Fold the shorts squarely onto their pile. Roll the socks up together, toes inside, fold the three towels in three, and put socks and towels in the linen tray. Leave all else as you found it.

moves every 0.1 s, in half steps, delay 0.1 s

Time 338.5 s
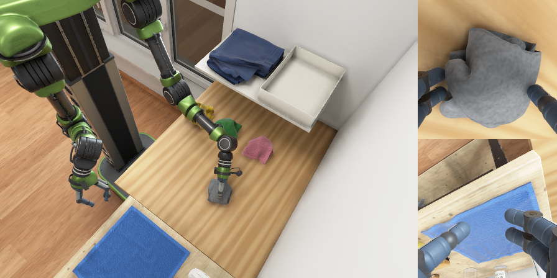C558 R409751333524591466586496551037t500473646i512527646m488527646e367748417 L531798366497597474487474404088t500553646i512448647m488448647e476738460

hold
L498484501502500499500
L498466501502502499500
L498444501506504499500
L499428503508504498500
L499422503512508498500
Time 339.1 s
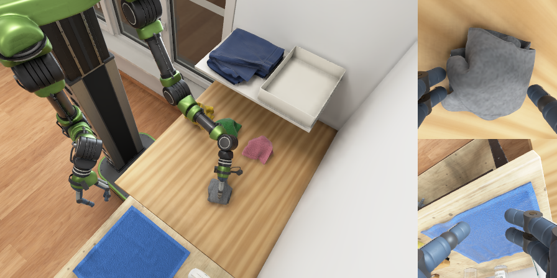C558 R409751333524591466586496551037t500473646i512527646m488527646e367748417 L531793366497597476485476404088t500553646i512448647m488448647e476737459

L499428507516508496500
L499450507512508498500
L500472504508504498500
hold
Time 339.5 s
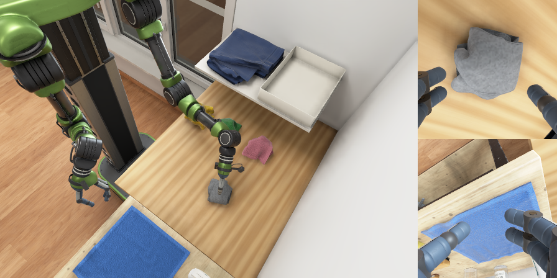C558 R409751333524591466586496551037t500473646i512527646m488527646e367748417 L531782367498599483481483403088t500553646i512448647m488448647e477736457

hold
hold
hold
L503484521510508497500t500492500i500508500m500509500
L509468541521514493500t500488500i500512500m500512500
